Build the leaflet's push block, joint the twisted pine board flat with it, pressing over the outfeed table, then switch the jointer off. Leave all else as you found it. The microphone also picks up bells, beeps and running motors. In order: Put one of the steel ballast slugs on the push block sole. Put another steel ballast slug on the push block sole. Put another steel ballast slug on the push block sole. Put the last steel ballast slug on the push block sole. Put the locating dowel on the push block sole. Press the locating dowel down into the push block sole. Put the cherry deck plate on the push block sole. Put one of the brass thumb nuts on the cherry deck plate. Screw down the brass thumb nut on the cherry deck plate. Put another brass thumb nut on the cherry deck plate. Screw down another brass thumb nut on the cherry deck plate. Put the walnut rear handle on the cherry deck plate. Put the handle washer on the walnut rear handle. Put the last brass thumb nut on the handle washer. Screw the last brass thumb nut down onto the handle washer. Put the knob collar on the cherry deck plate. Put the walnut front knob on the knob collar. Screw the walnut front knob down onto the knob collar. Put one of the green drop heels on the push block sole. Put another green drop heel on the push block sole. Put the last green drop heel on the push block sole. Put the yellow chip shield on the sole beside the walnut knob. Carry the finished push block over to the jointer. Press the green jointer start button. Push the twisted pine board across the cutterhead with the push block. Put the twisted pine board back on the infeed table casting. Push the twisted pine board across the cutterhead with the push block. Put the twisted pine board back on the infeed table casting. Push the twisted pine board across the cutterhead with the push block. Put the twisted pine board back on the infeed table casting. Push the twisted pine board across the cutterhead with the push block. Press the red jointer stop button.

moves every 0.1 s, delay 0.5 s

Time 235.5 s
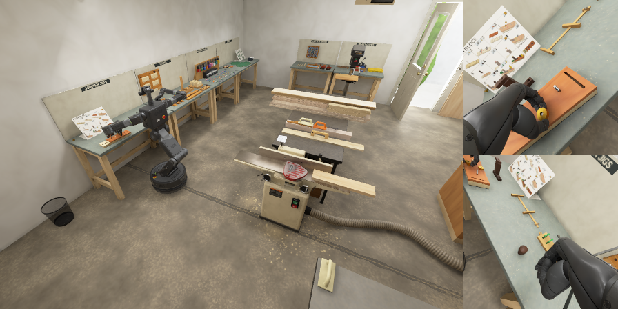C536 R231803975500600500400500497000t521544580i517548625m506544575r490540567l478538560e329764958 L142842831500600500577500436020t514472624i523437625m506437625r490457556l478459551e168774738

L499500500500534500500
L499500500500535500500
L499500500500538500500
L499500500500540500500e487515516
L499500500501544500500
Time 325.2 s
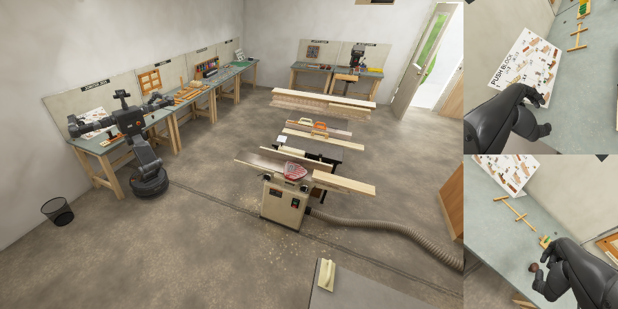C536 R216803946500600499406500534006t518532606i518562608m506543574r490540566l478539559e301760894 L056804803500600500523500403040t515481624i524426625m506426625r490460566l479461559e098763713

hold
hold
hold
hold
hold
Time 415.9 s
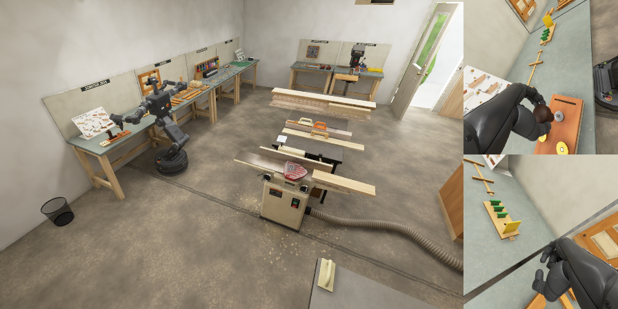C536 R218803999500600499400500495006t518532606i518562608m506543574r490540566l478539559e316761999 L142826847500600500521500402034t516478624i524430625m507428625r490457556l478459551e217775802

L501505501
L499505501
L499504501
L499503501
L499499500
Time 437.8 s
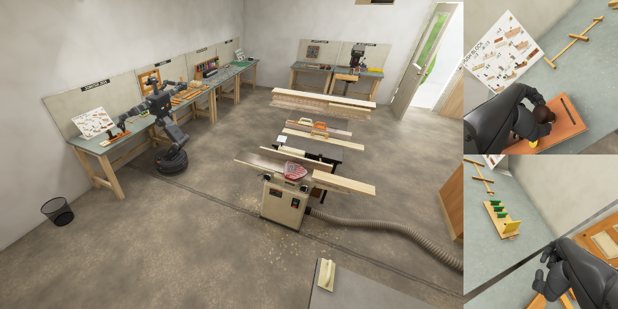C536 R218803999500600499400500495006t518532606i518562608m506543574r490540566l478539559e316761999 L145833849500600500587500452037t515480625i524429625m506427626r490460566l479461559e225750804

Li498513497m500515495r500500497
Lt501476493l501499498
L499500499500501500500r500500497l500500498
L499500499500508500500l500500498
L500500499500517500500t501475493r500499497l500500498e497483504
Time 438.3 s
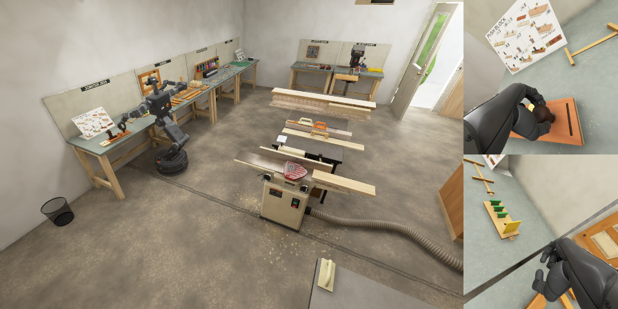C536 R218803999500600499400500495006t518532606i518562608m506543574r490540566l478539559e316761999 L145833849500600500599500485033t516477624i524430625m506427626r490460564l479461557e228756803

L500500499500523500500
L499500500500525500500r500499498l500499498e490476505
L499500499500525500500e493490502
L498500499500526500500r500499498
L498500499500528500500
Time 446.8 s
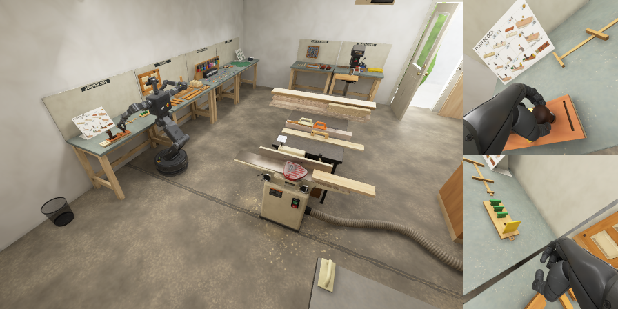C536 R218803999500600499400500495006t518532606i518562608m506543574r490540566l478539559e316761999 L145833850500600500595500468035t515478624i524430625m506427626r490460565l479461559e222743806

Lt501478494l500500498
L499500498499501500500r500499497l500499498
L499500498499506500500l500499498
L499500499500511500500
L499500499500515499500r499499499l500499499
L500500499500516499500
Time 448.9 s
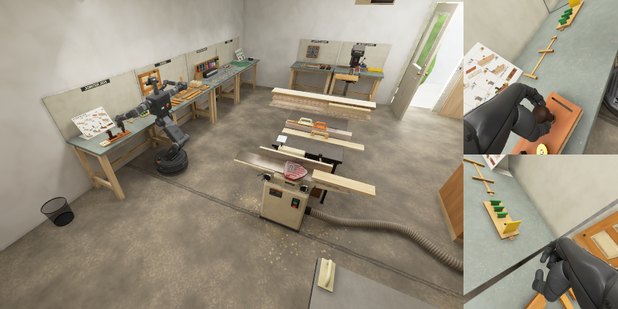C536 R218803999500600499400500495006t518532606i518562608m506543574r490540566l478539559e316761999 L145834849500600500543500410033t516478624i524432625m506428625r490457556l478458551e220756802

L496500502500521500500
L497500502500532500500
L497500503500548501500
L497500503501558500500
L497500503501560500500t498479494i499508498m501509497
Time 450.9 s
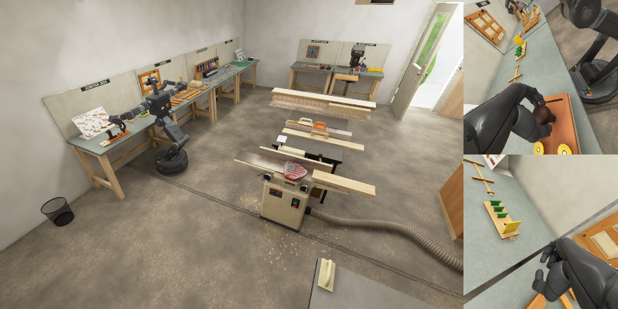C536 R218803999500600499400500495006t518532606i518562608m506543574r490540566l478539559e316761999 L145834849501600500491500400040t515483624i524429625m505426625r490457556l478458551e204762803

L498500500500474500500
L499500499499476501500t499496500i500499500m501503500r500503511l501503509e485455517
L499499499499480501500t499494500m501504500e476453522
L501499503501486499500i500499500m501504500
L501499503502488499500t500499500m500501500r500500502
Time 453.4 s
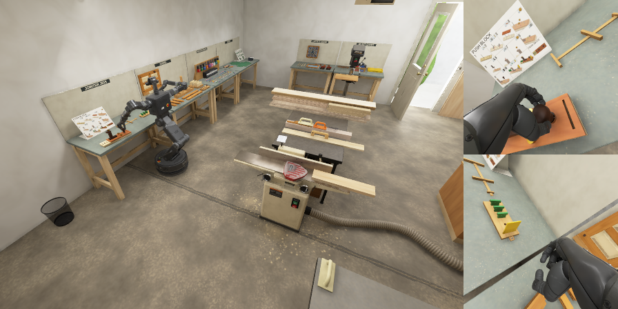C536 R218803999500600499400500495006t518532606i518562608m506543574r490540566l478539559e316761999 L145834849500600500591500459034t517477624i524430625m506427625r490458556l478458551e217735809

L498500500501511500500t498476493
L498500500500512500500
L498500500500512500500
L498500500500511500500
L498500500500511500500
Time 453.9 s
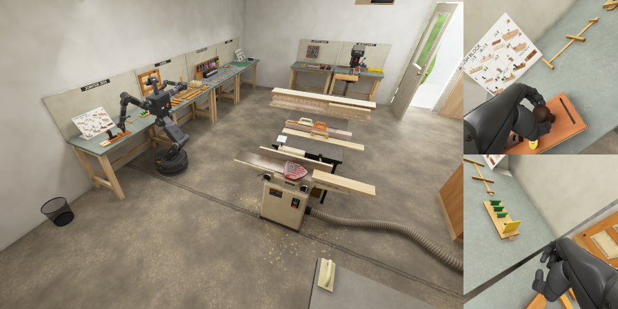C536 R218803999500600499400500495006t518532606i518562608m506543574r490540566l478539559e316761999 L145834849500600500582500443033t516477624i524430625m506428625r490457556l478458551e198718823

L498500500500511500500
L498500500501512500500
L498500501501513500500
L498500501500527500500
L498500501500544500500e469507516
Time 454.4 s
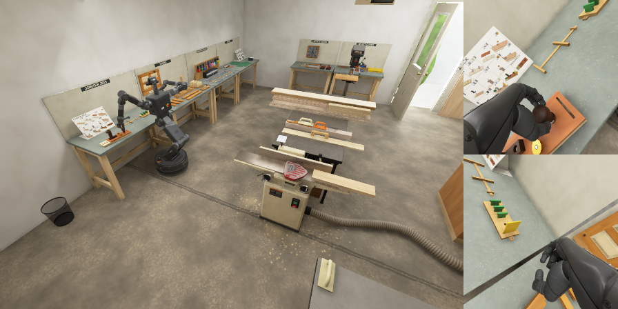C536 R218803999500600499400500495006t518532606i518562608m506543574r490540566l478539559e316761999 L145834849500600500569500428033t516478624i524431625m506428625r490457556l478458551e189715830

L498500501500556500500
L498500502500559500500
L498500502501560500500
L498500502501560499500e478514509
L499500503500560499500t496475492i499506498m501510496e485513503
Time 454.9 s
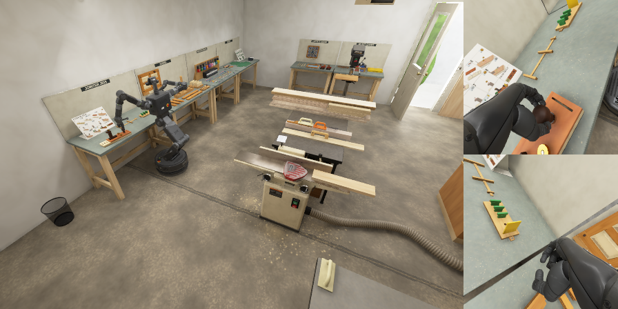C536 R218803999500600499400500495006t518532606i518562608m506543574r490540566l478539559e316761999 L145834849500600500541500409033t516478624i524431625m506429625r490457556l478458551e182715834

L499500503500560500500t497478494i499505499m501509497e491511499
L499500503501560500500t498491499i499502500m500504499e492509501
L499500503501557500500t500499500i500499500m499500500e492506504
L499500504500523500500t500501500i500499500m499499500
L499499503500479500500t499500500i500498500m499497500
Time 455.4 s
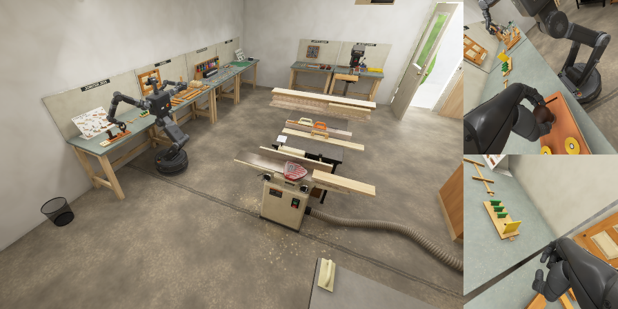C536 R218803999500600499400500495006t518532606i518562608m506543574r490540566l478539559e316761999 L145834848501600500444500417033t517479624i524432625m506430625r490457556l478458551e168721842

L499499501500449500500t498500500
L500500499500441500500i500499500m500498500
L500500499500440501500
L500500500500440501500t501498499e529490483
L499499501500441500500t501497499
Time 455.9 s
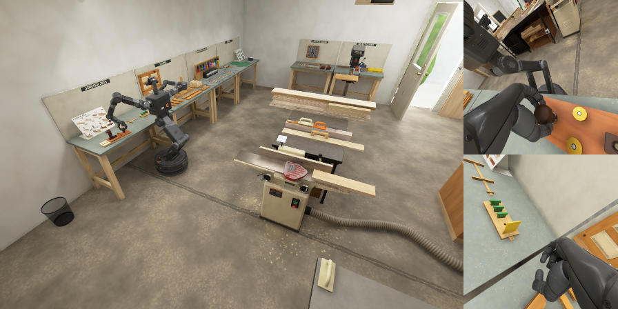C536 R218803999500600499400500495006t518532606i518562608m506543574r490540566l478539559e316761999 L145834849501600500403501474038t518483625i524430625m506429625r490457556l478458551e164725843

L499499501500441500500
L499499501500440500500
L499499500500441500500t501497500
L499499500500446500500
L499499500500453500500
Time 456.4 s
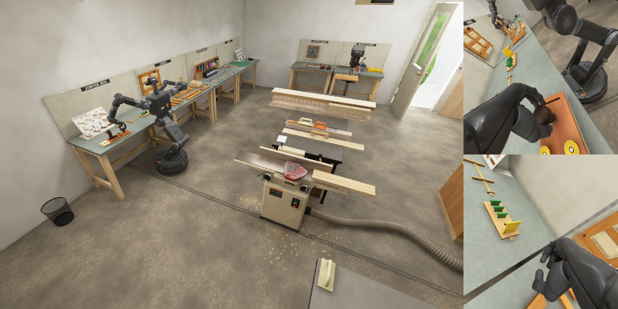C536 R218803999500600499400500495006t518532606i518562608m506543574r490540566l478539559e316761999 L145834849500600500471500404041t516483624i524429625m506427625r490457556l478458551e175724831

L498500500499458500500t499500500i500501500m501502500r500503510l501503509
L499500500499464500500t498501500i499503500m501504500
L500500501500470500500
L500500500500473500500t499499500i500499500m499500500
L499500499499473499500t500489499i499503500m499505499r500500499l500499499e527536481
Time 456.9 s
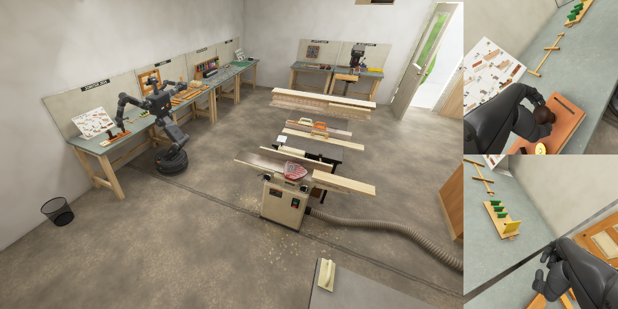C536 R218803999500600499400500495006t518532606i518562608m506543574r490540566l478539559e316761999 L144834849500600501565501424039t517481624i524429625m506427625r490457556l478458551e193719824

L498500499499479500500t501480496i499508498m499510497r500500497l501500497
Lt502476493i499512497m500514495l501500497
Lt502478494i499511497r500500497l501499497
Lt501480495i499510498m500513496r500500497l501499497
Lt501478494i498511497m499514496
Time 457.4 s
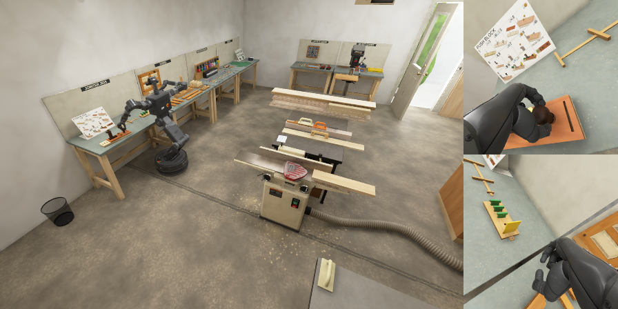C536 R218803999500600499400500495006t518532606i518562608m506543574r490540566l478539559e316761999 L145834850500600501596501471039t515481624i524429625m506426626r490460566l479461560e216733810

L499499498500502500500t501473492i498513497m499516495r500499497l500500498
L499500499500513500500t502470490i498515496m499517494l500500498
L499500498499524500500t502469490i498516496m500518494r500499497l500500498
L499499498499529500500l500499498
L497499498500532500500r500499498
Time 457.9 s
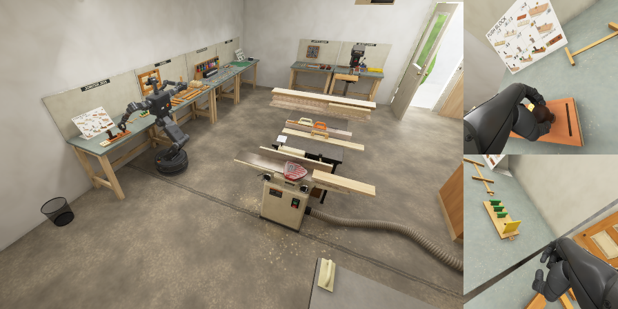C536 R218803999500600499400500495006t518532606i518562608m506543574r490540566l478539559e316761999 L144834850500600500599501485033t516477624i524431625m506427625r490460561l479460555e219740807

L497499499500539501500t500470489l500499499e449466532
L498499500500545501500
L499500500500552500500t498468489r500499499l500499499
L498500500500557499500
L498500501500560499500
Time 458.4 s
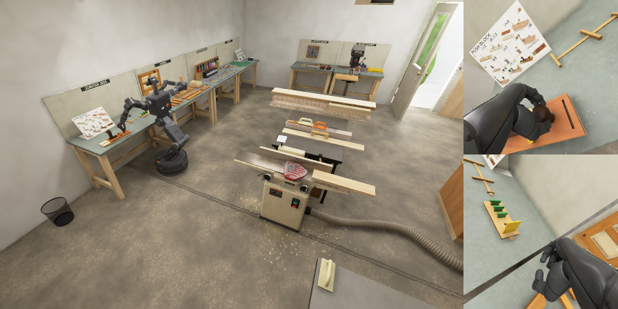C536 R218803999500600499400500495006t518532606i518562608m506543574r490540566l478539559e316761999 L145834849500600500592500460032t517476624i524431625m506427626r490459558l479460552e212729812

L498500501501560500500
L498500501501560500500
L498500502501561500500
L498500503500561499500
L498500503500561499500t497471490i498512496m500514495
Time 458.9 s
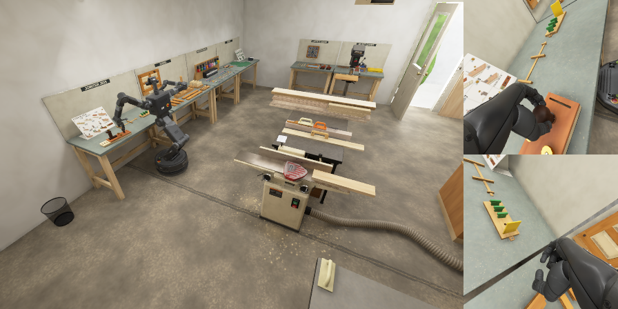C536 R218803999500600499400500495006t518532606i518562608m506543574r490540566l478539559e316761999 L145834849500600500526500403032t518478624i524432625m506429625r490457556l478458551e188719826

L499500503501561499500t498486497i499506499m500506498e475504522
L499500504501559499500t499500500i500499500m499500500
L499499505501527499500t500501500m500499500
L500500504501484500500t498501500i500498500m500498500
L500500501500452500500t498500500i500499500m500497500
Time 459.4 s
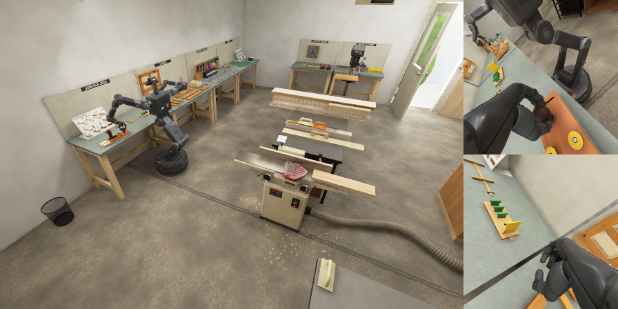C536 R218803999500600499400500495006t518532606i518562608m506543574r490540566l478539559e316761999 L145834848500600499430499428032t518478624i524432625m506429625r490457556l478458551e173726831

L500500500500442500500t499501500i500498500m500496500e522498479
L500499500501440500500i500498500m500498500
L500499501501440500500t501500499
L500500501500441500500t501500499
L499499501500441500500e530485492
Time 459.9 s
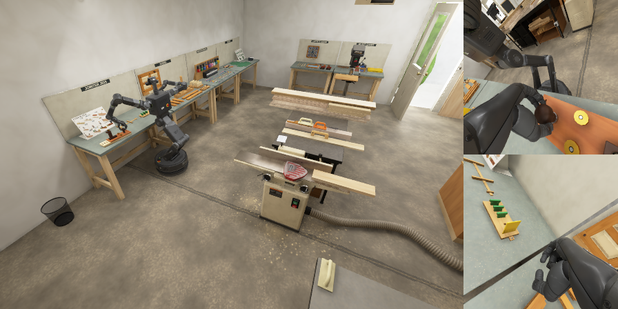C536 R218803999500600499400500495006t518532606i518562608m506543574r490540566l478539559e316761999 L144834849500600500409500459039t518482625i524429625m506428625r490457556l478458551e167727837

L499499501500441500500
L499499500500442500500
L498499500500444500500
L498499499500449501500t498499501i499499500r500500503l501502504
L498500499500453501500t497496501i499504500m500504500r500502510l501503509
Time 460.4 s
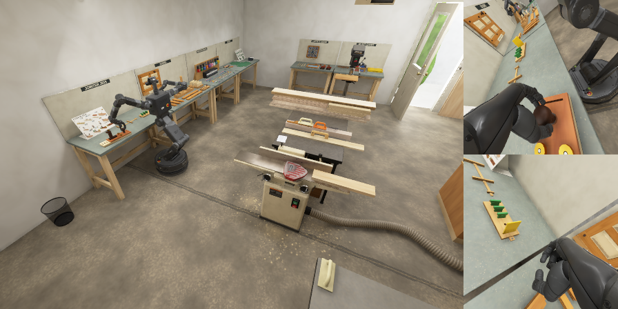C536 R218803999500600499400500495006t518532606i518562608m506543574r490540566l478539559e316761999 L145834849500600500490500401043t518484624i524427625m506425625r490457556l478458551e180724828

L500500500500460500500t497495500i499505500m500505500
L500500501500464499500t498494500i500505500m500505500e545538471
L499500500499467499500t499495500i500500499m500501500e532536478
L498500498499485500500t500499500m500501499e510512493
L498500498499513500500t501489497i499508498m500509497r500500499l500500499
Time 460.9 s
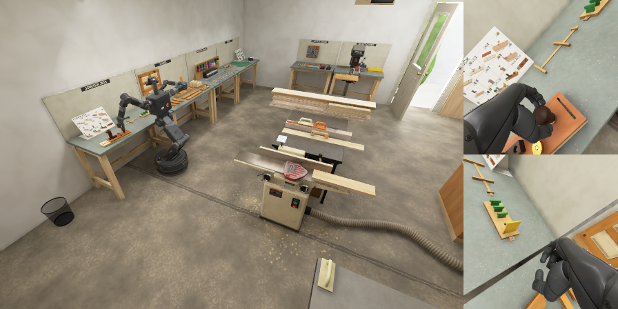C536 R218803999500600499400500495006t518532606i518562608m506543574r490540566l478539559e316761999 L144834849499600501576501435042t517483624i524427625m506425625r490458558l478460553e199720821

L497500498499534500500t503477493i498514497m499515495r500500497l501500497
L497500499499546501500t503469489i498519495m499520493e455464529
L498499499499553501500m499517494r500500497l501499497e453477526
L499499499500558500500t500468489i498516496r500500497l501500497
L498500500500559499500i498515496
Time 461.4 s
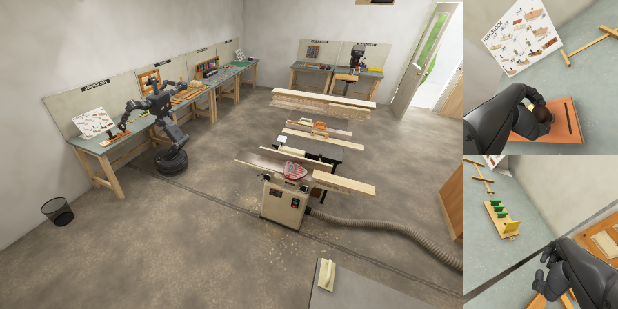C536 R218803999500600499400500495006t518532606i518562608m506543574r490540566l478539559e316761999 L145834850500600501597501475036t515478625i524429625m506425626r490459566l479461560e216734809

L498500500500560500500t499468489i498514496r500500497l500500498
L498500500500559500500
L498500501500553500500t498468489m501514495r500499497l500499498
L498500501500546500500
L498500502501541500500
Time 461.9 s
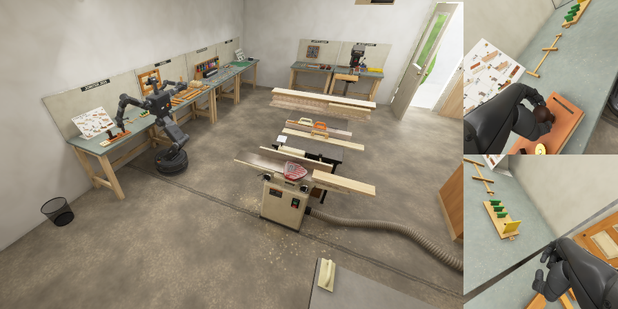C536 R218803999500600499400500495006t518532606i518562608m506543574r490540566l478539559e316761999 L145834849500600500556500417032t518478624i524433625m505429625r490459562l479461556e196721821

L498500502501539500500t497468489r499499498l500499499
L498500503501538500500
L498500503500539500500
L498500504500539500500r500499499l500499499
L498500504501539499500t497472491i498511497m500512496
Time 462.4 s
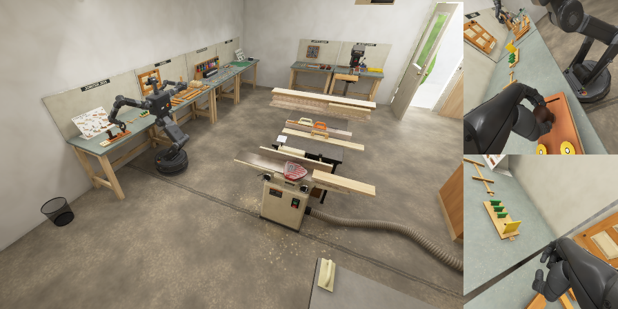C536 R218803999500600499400500495006t518532606i518562608m506543574r490540566l478539559e316761999 L145834848500600500461500408032t518478624i524433625m506430625r491459558l479460553e181727825

L498500504501539499500t498488498i499505499m500505499
L499500505501536500500t500501500i500499500m500499500r500501500l500501501e486498515
L499500505500508500500m500499500
L499500504500472500500t498501500i500499500m500498500
L499500501500448500500t498500500i499499500m500497500
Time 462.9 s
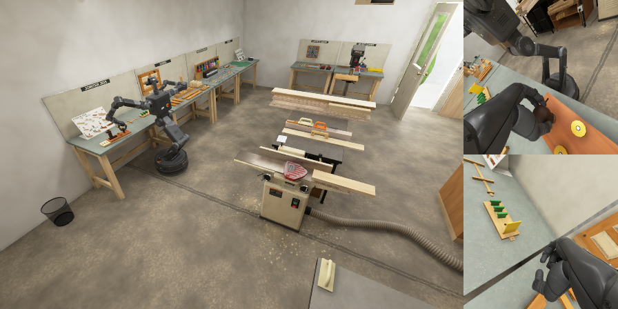C536 R218803999500600499400500495006t518532606i518562608m506543574r490540566l478539559e316761999 L145834848500600499414499450032t518478624i525433625m506430625r490458556l478459551e173731828

L500500500501442500500t499501500i499498500m500496500
L500500500501441500500i500498500m500498500e526491487
L500499500501441500500t500500499
L499499501500441500500
L499499501500441500500
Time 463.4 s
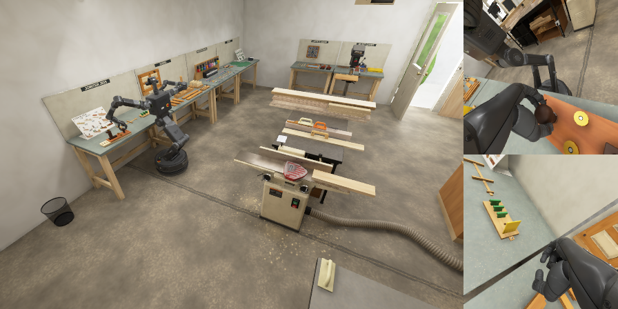C536 R218803999500600499400500495006t518532606i518562608m506543574r490540566l478539559e316761999 L144834849500600499410500456039t518483625i525430625m506428625r490459556l478459552e170731831

L499499501500442500500
L499499500500441500500
L498499500500441500500
L498500499500440500500t497498501i499502500m500502500r500501509l501502508
L499500499499442500500t497495501i499505500m500505500r500501510
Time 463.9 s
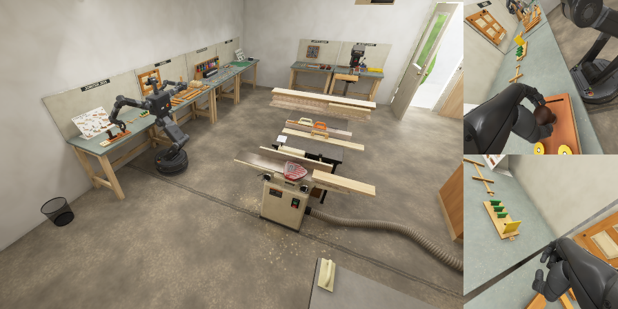C536 R218803999500600499400500495006t518532606i518562608m506543574r490540566l478539559e316761999 L144834849500600500492500400042t518484624i525428625m506425625r490459556l478459552e184727823

L500501500499444499500t498495500i499505500m500505500l501501506e543531473
L500500500499460500500t500494500i499500500m500501500
L498499498499480501500t500494500
hold
Lt500493499i499506499m500506498
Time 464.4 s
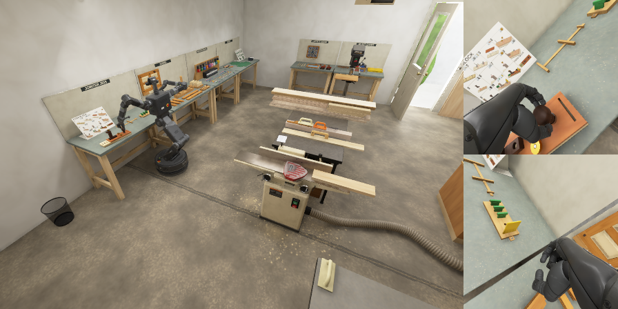C536 R218803999500600499400500495006t518532606i518562608m506543574r490540566l478539559e316761999 L144834849500600501582501442040t516483624i525429625m506426625r490460561l478461556e202723818

L498500498t501481495i499513497m499512496r500500497l500499498
L498500498499505500500t502470489i498518495m499518494l501500497
L498500498499518500500t502469489i498518495m499518494r500500497l501500497
L498500498499531500500t502468488i497519495m500519494r500500497l501500497
L498500498499538500500r500500497
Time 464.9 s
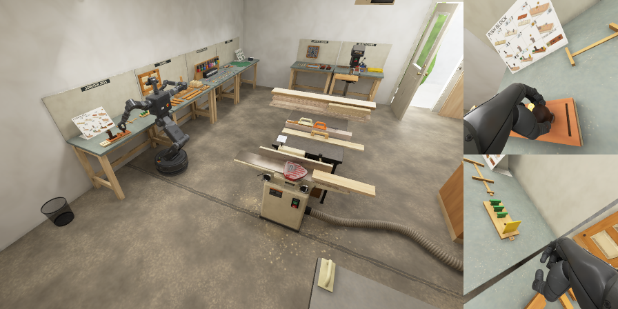C536 R218803999500600499400500495006t518532606i518562608m506543574r490540566l478539559e316761999 L145834850500600501599500486035t515477625i524429626m506425626r490460566l479461559e214733810

L497501498500539500500i497517495r500500497l500500498
L497501499500539500500t501468488r500500497l500500498e472491512
L497501499500540500500
L498501499500539500500m500516494r500499497l500499498
L497501499500539500500
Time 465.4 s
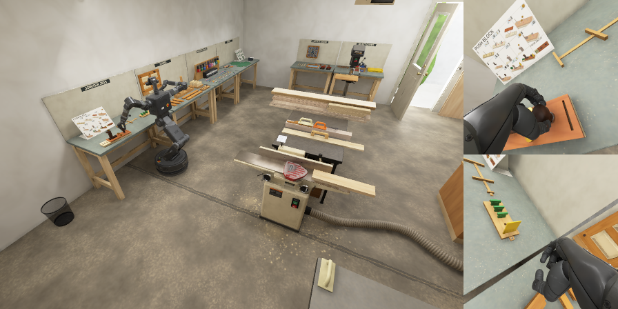C536 R218803999500600499400500495006t518532606i518562608m506543574r490540566l478539559e316761999 L145834850500600500591500459031t516476625i524432625m506427626r490460562l479461556e211728813

L497501500500539501500
L497501500500539501500
L497501501500539500500t498466488m500515495r499499499l500499499
L497501501500540500500
L497501502500540500500
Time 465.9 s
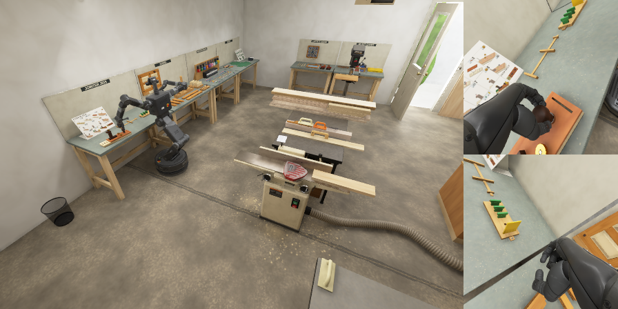C536 R218803999500600499400500495006t518532606i518562608m506543574r490540566l478539559e316761999 L145834849500600500547500412031t517477625i524433625m506428626r490459558l479460553e198723819

L497501502501539500500i498515496m500514495r500498499l500499499
L497501503501539500500
L497501503501536500500
L497501504501528500500
L498501504501519500500t496466487
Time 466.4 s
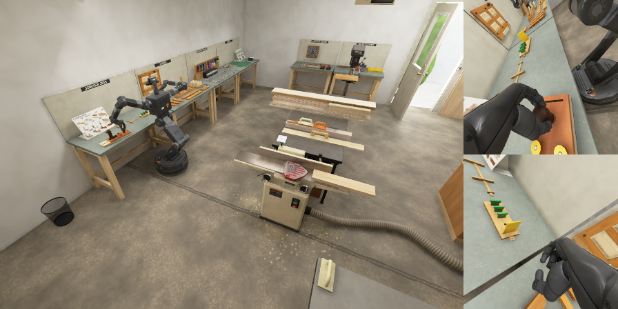C536 R218803999500600499400500495006t518532606i518562608m506543574r490540566l478539559e316761999 L145834848500600500483500402031t518477625i524433625m506429625r490458556l478459551e187728821

L498501504500515500500
L498501504500514500500
L498501505501514500500
L498501505501516500500
L498500505501525500500e488503507
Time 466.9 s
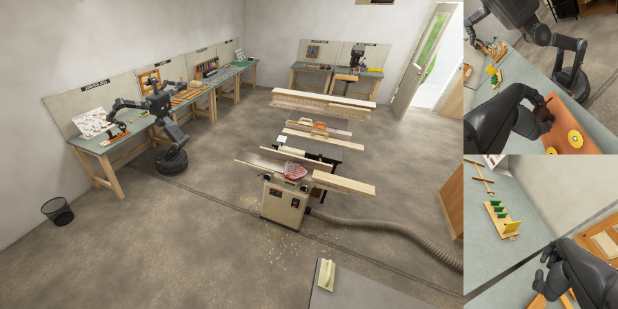C536 R218803999500600499400500495006t518532606i518562608m506543574r490540566l478539559e316761999 L145834848500600500433500426031t518477625i525433625m506429625r490457556l478458550e179734822

L499500504501534500500t496477493i498509497m500509497
L499501504501538500500t499495499i499502499m500502499
L499501505500528500500t500501500i500499500m500499500
L500500505500495500500t499501500i500499500m500498500
L500500503500462500500t498501500i500499500m500498500
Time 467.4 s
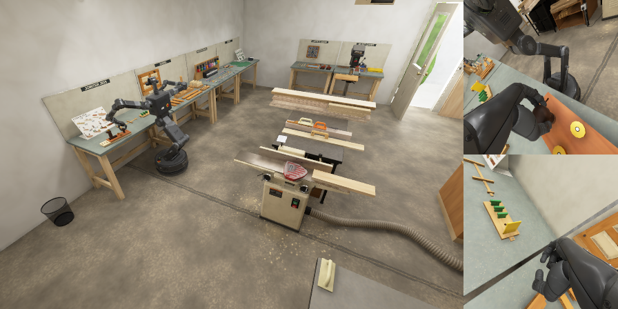C536 R218803999500600499400500495006t518532606i518562608m506543574r490540566l478539559e316761999 L145834848500600500419500442031t517478624i525433625m506429625r490457556l478458550e176735823

L499500501501444500500t498500500i500499500m500497500e522497485
L499500500501440499500t499500500i499494500m500497500r500501502l500501501
L500499499500440499500t498499500i499494500m500499500r500504504l501502505
L500499500500441500500t498497499i499496500r500501505l500501504
L499499501500441500500t498497499r500501503l501502506
